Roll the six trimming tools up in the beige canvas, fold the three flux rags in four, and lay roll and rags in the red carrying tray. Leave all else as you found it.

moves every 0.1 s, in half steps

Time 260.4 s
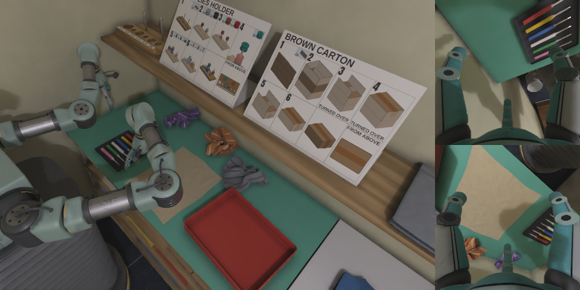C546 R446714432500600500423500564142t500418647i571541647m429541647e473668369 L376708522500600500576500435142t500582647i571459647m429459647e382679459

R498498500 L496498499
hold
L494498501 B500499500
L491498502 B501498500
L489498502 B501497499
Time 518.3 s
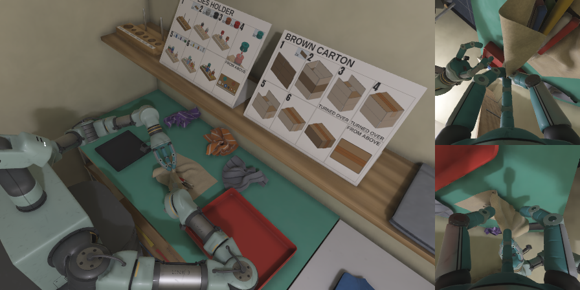C546 R476739407488580559405474516050t500467647i529516647m472516647e526694317 L466733444543562434485577562001t500506648i508494649m492494649e374715472

L521516525506504522500
L519518524506504522500
L517520524507504524500
L518520522507504524500
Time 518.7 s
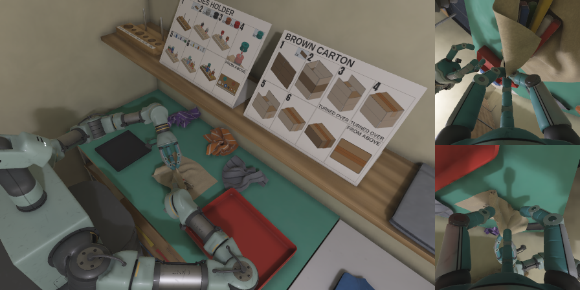C546 R476739407488580559405474516050t500467647i529516647m472516647e526694317 L469736448533568435478573565001t500506648i508494649m492494649e382709473

L518522522507504526500
L516524520507504526500
L514524519507504526500
L513526517509504524500
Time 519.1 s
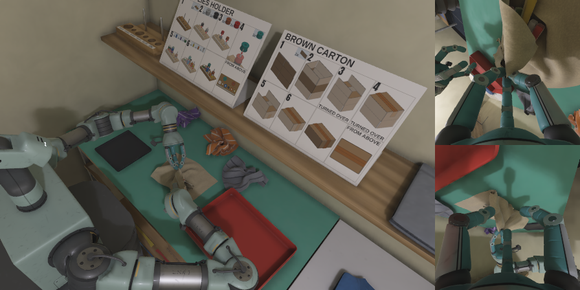C546 R476739407488580559405474516050t500467647i529516647m472516647e526694317 L472741452521575437469566568001t500506648i508494649m492494649e391703472

L513528515509504524500
L512530513507504524500
L510532510507504524500
L506528509506504522500
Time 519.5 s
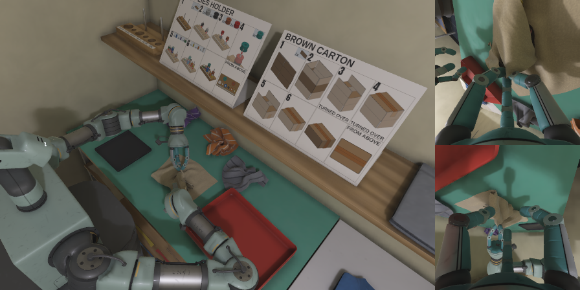C546 R476739407488580559405474516050t500467647i529516647m472516647e526694317 L474745454511579440463560571001t500506648i508494649m492494649e401699468

L503522505505502517500
L500512502504502511500
hold
hold
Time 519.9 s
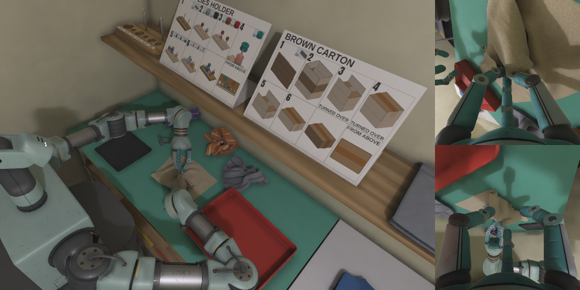C546 R476739407488580559405474516050t500467647i529516647m472516647e526694317 L475749455502581442459554574001t500505648i507494649m492494649e407697465

hold
hold
R514494501495494503500t500501500i499500500m501500500
R534490505491488506500t500504500i496498500m503498500
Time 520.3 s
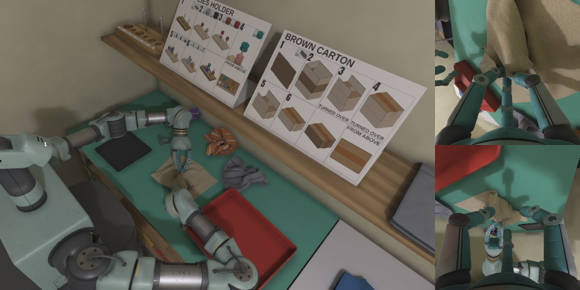C546 R477739407487580558405474515049t500468647i528516647m472516647e526693316 L475749455502581442459554574001t500505648i507494649m492494649e407697465

R559484510486482509500t500506498i492496497m508495497e505460487
R574480517481476510500t500503500i497498500m504498500
R578480527483476513500t500505499i493496498m507496498
R576482536485478511500t500512496i485491494m515492494
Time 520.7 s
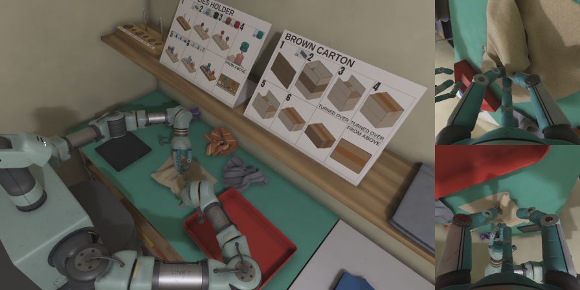C546 R489737410475584548405469506033t500474646i521512645m479512645e526687315 L475749455502581442459554574001t500505648i507494649m492494649e407697465

R564488548490484508500t500502500i499500500m501500500
R555494559t500507498i492495497m508495497
R546502573t500497503i503502504m496502504
R542510584t500501500i498499500m502499500
